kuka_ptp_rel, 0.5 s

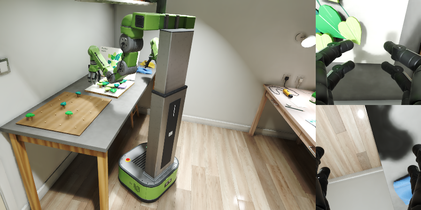R joints 36 -19 82 53 112 157 63, 410 -430 135, 0 1 -100, 97 24 0, 126, tips 18 -74 147, 18 74 147, -18 74 147, -18 -74 147. L joints -4 12 29 79 106 164 45, 541 160 85, 2 -1 -100, -42 91 -1, 44, tips 18 30 147, 18 -30 147, -18 -30 146, -18 30 147. Torso joints 701. Base. Camera -820 1069 714, 53 -72 -45, -77 -63 10

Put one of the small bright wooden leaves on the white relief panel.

R: PTP_REL {A1 -0.07, A2 0.12, A3 -0.09, A4 -0.05, A5 -0.01, A6 -0.01, A7 0.07}
L: PTP_REL {A1 14.80, A2 -18.74, A3 19.52, A4 -1.00, A5 0.21, A6 0.05, A7 -14.24}
L: GRIP(43.7)
